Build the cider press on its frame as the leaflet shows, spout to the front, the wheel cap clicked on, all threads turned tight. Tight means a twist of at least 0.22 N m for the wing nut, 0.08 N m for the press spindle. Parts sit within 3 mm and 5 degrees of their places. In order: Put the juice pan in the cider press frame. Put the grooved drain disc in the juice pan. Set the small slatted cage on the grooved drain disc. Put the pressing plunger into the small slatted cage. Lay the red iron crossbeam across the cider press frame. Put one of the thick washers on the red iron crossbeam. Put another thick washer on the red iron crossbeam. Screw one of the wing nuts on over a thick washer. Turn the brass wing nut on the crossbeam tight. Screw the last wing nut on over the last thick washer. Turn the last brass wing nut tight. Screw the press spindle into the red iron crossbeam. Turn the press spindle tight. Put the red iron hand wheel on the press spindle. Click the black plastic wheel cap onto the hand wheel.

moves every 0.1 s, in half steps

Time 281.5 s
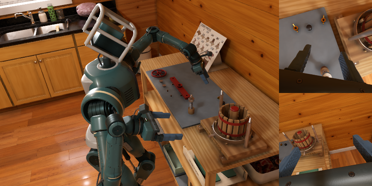C534 R516655421592531523524500403110e450711399 L580707571545588487473500404060e506651635

L463542596501490503500
L467540587501490503500
L469538576501492503500
L472534568502492501500
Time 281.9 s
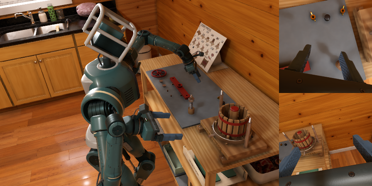C534 R516655421592531523524500403110e450711399 L573715589545589490480499402060e491658644

L471532567502492501500
L465538575501492503500
L458544585499492502500
L453548589500492500500e414530512
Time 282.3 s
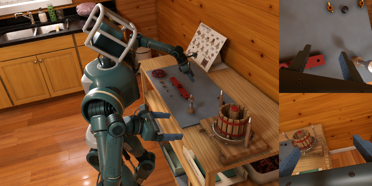C534 R516655421592531523524500403110e450711399 L567722603544589493484500401060e477663647

L450548587502490501500e418532507
L448546586501492503500e421528502
L447546585501492503500e422526497
L444542581500492500500e427518493
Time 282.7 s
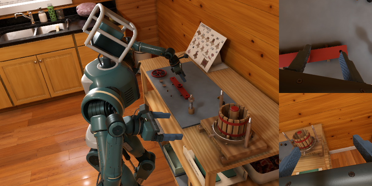C534 R516655421592531523524500403110e450711399 L555733624544590496491500400060e460669648

L447536570500494500500e435510492
L458528554e452510492
L473520535
L489510516500498500500
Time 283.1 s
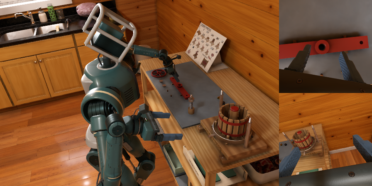C534 R516655421592531523524500403110e450711399 L546739636544590497494500400060e449671646

hold
hold
L510518500502500501500
L520538499
